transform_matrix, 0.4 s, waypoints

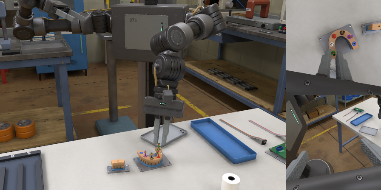R 378 -227 340, -8 90 -42, 99 13 10, 110. L 762 222 57, 34 -2 -94, 2 -100 3, 12. Camera 1464 377 480, -89 -26 -37, -28 96 0
right matrix: -0.148 0.986 -0.077 0.378 0.405 0.131 0.905 -0.227 0.902 0.103 -0.419 0.340; gripper: 0.110
left matrix: 0.939 0.023 0.344 0.762 0.030 -0.999 -0.016 0.222 0.344 0.025 -0.939 0.057; gripper: 0.012

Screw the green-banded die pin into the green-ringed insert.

right matrix: -0.149 0.986 -0.077 0.378 0.405 0.132 0.905 -0.226 0.902 0.103 -0.419 0.340
left matrix: 0.724 0.598 0.344 0.762 0.640 -0.768 -0.012 0.222 0.257 0.229 -0.939 0.054; gripper: 0.009
